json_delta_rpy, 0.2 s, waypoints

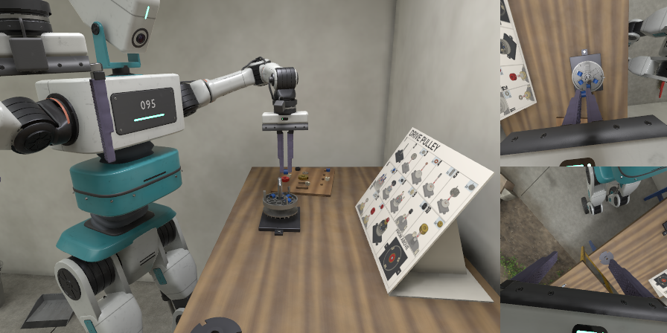R 320 -339 1161, 0 1 -100, 44 90 1, 128. L 405 264 982, 0 0 -100, -93 -37 0, 12. Camera 765 -570 1273, -48 83 -30, 87 49 -5

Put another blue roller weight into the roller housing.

{"right": {"position": {"x": 0.0, "y": -0.2, "z": -0.2}, "rotation": {"roll": 0.1, "pitch": 0.0, "yaw": 0.0}}, "left": {"position": {"x": 1.1, "y": -41.6, "z": 10.0}, "rotation": {"roll": 0.0, "pitch": 0.0, "yaw": -2.5}, "grip": 0.00}}
